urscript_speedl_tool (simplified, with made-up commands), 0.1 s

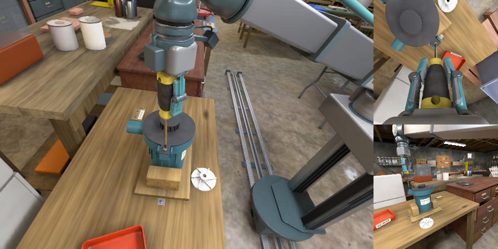R -11 237 310, 0 100 0, 68 0 -74, 32. Base. Camera 607, 8 69 72, 99 -11 0

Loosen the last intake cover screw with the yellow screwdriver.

speedl(in_tool([0.003, 0.006, -0.005, 0.00, -0.01, 2.14]), a=5)
rq_move(195)
set_base([0.000, 0.000, 0.00])
